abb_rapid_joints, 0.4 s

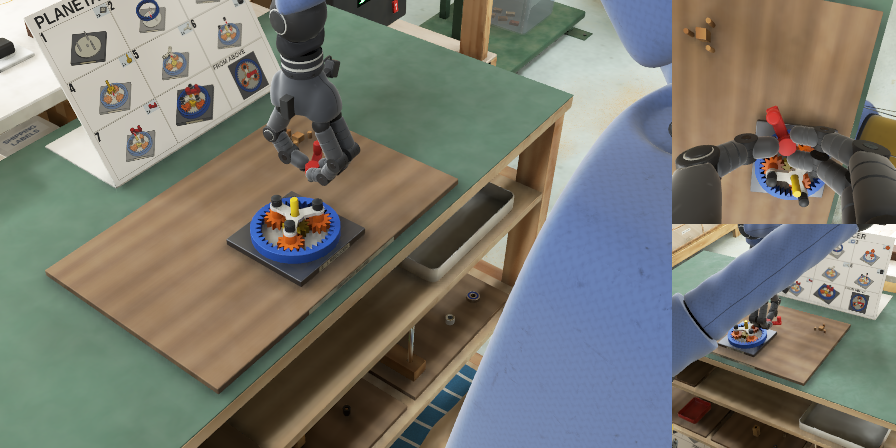R joints 120 28 -119 119 -67 18 -14, 646 -100 89, -3 -1 -100, -98 -19 3, 10, tips 0 -17 158, 15 16 160, -15 15 160. Torso joints 616. Camera -186 630 927, 55 -52 -65, -69 -72 -2
MoveAbsJ [120.4,28.5,-118.7,119.3,-66.9,18.1,-13.7], vmax, fine, tool0;
g_MoveTo 9.6;
Set_thumb [0.0,-16.7,157.7];
Set_index [15.2,16.0,160.4];
Set_middle [-15.2,14.8,160.2];
Set_torso [615.5];

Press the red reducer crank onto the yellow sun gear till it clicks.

MoveAbsJ [119.8,25.7,-114.1,119.2,-68.8,21.5,7.9], vmax, fine, tool0;
g_MoveTo 0.0;
Set_thumb [0.0,-2.0,149.0];
Set_index [15.2,0.9,152.5];
Set_middle [-15.2,0.7,152.4];
